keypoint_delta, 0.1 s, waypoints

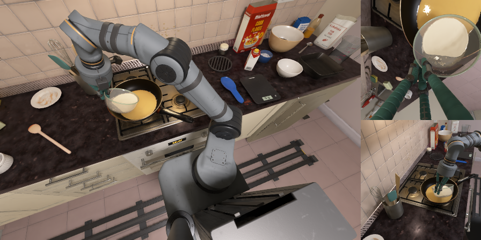R -335 469 407, -30 95 12, 95 30 6, 9. Camera 654, 0 86 51, 100 0 0

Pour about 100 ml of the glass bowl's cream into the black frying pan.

R512500513495498481477495479
